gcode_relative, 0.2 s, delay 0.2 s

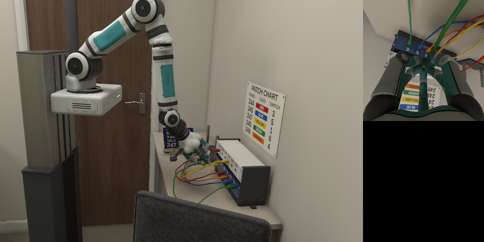R 578 -40 168, 61 22 -76, 15 91 38, 10, tips 0 -17 144, 17 2 143, 6 8 140, -7 9 140, -8 -4 140. Base. Camera 500 -1167 651, -2 96 -27, 100 4 5

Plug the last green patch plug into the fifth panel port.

G91 G1 X24.7 Y6.4 Z-4.7 A-0.3 B0.1 C-2.2 S0.0
